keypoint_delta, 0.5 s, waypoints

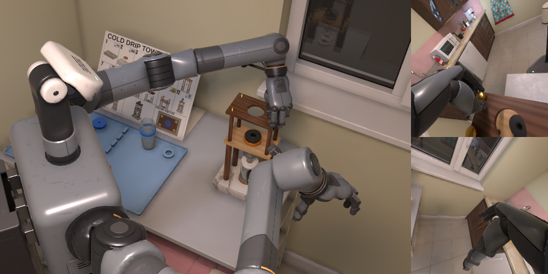R 286 978 733, 0 100 0, 92 0 40, 96, tips 17 -13 122, 29 106 123, 6 107 125, -18 107 121. L 236 1156 1184, 0 100 0, -26 0 97, 17, tips 15 -29 124, 25 -64 125, 6 -62 125, -14 -43 57. Base. Camera 2315, 2 72 69, 100 -3 0

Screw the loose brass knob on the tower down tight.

R499500500 L499499500467499492529500513t500504500i500494500m500494500r500501500 B500500500
